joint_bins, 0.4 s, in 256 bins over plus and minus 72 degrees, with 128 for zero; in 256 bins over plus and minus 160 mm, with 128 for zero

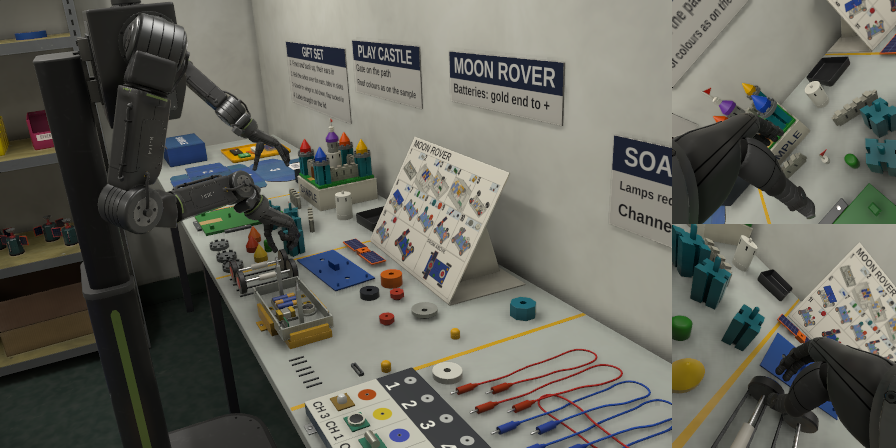R joints -25 6 -33 109 -32 -55 41, 302 -52 862, 0 0 -100, 100 0 0, 24, tips 13 21 104, 20 58 105, 5 58 106, -8 34 55, -18 33 50. L joints 78 79 -126 111 13 -24 77, 410 357 962, 0 0 -100, -98 18 0, 81, tips 13 10 103, 18 -89 104, 3 -90 105, -11 -90 102, -24 -88 86. Torso joints 920. Base. Camera -78 -1470 1451, 33 88 -35, 92 -38 -9

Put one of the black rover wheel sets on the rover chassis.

132 133 123 125 128 127 136 33 128 132 128 128 122 128 128 123 128 128 128 128 128 128 128 128 128 128 128 128 128 128 255 128 128 128 128 128 128 128 128 128 128 128 128 128 128 128 128 128 128 128
